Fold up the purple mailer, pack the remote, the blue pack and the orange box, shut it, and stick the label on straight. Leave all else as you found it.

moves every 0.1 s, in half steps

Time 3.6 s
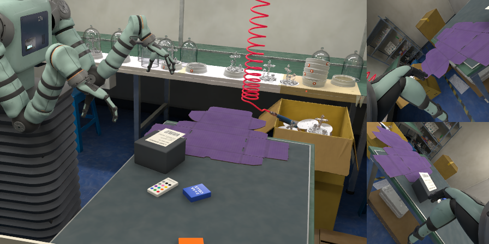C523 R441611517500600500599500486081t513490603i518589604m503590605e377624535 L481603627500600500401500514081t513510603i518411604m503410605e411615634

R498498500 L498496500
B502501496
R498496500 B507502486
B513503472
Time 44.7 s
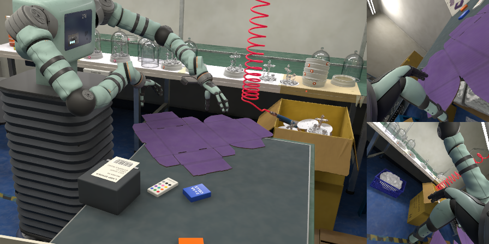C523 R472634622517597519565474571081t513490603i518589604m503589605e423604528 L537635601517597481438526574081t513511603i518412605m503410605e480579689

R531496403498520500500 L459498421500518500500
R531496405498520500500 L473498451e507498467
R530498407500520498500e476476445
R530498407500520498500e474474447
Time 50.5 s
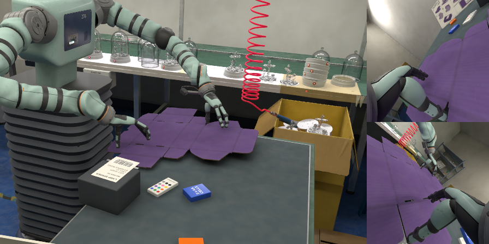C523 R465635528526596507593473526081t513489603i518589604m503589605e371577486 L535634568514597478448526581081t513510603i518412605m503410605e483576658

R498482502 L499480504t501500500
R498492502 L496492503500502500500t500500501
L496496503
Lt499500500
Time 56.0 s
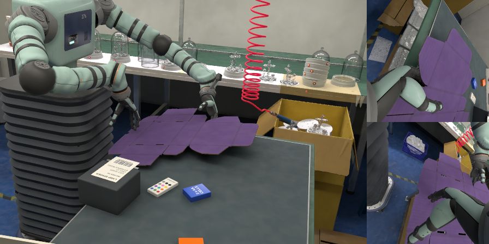C523 R454634556475594477570534563081t513489603i518589604m503590605e407573491 L526631575458508410449415516054t513494605i518428605m504427605e480585667

R570470478
R575482475
R573490476
R562510479
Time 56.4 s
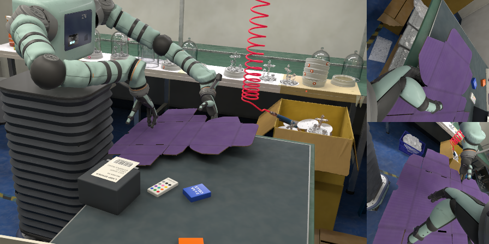C523 R470630550475594477570534563081t513489603i518589604m503590605e415570494 L526631575458508410449415516054t513494605i518428605m504427605e480585667

R546528485
R523530493 L494496503502502500500
R506522497 L490496503504506501500
R498518500 L488496504506508501500
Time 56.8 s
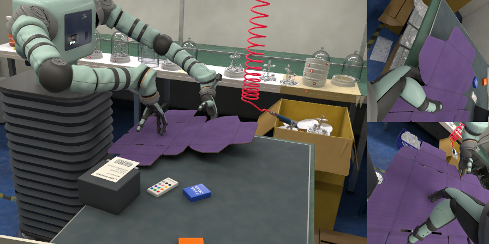C523 R477636548475594477570534563081t513489603i518589604m504589605e417573497 L525631575456509411450415516054t513494605i518427605m504427605e480585667

R496520501 L488496504506508501500
R496516499m500501501 L488496502504508501500i500503500
L488496500504508501500
R494510497m499503501 Li500505500
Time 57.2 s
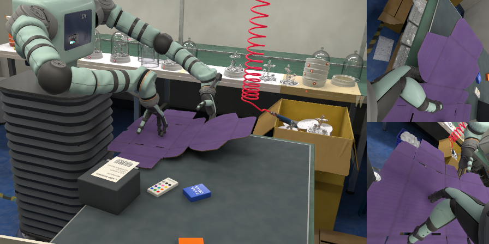C523 R477637549477595478570532563081t513489603i518589604m504587605e417575497 L523632576451512414452414516056t513494605i518424605m504426605e481583666

Rm499504501 Li499506500m500502500
Rm499505501 Li499507500
Li499507500
Rm499506501 Li499507500
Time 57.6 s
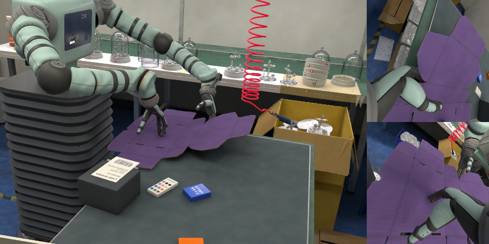C523 R477637549477595478571532563081t513489603i518589604m504587605e416575497 L523632576450512414452414515055t513494605i518425605m504427605e481583666

Li499508501m500502500
Rm499506500 Lm500503500
Rm499507500
Rm499507499 Li500508500
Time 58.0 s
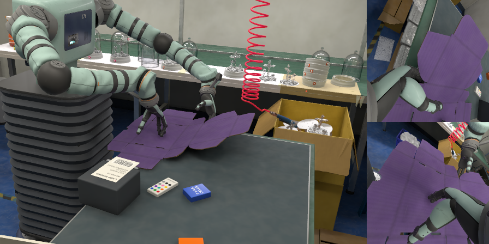C523 R477637549477595478571532563081t513489603i518589604m504588606e416575497 L523632576450512414452414515054t513494605i517427606m504428605e481583666

hold
Rm498508499
hold
hold
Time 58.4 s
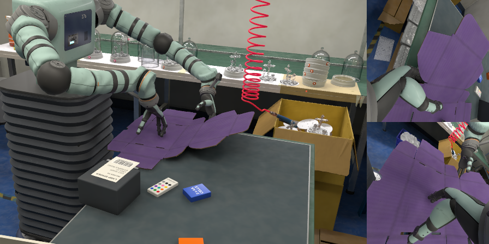C523 R477638549477595478570532563081t513489603i518589604m504588605e416575497 L523632576450512414452414515053t513494605i518428605m504428605e481583666

Rm498508499
Rm498509499 L494496499500502500500m499500500e493514493
Le483530490
Le478536489
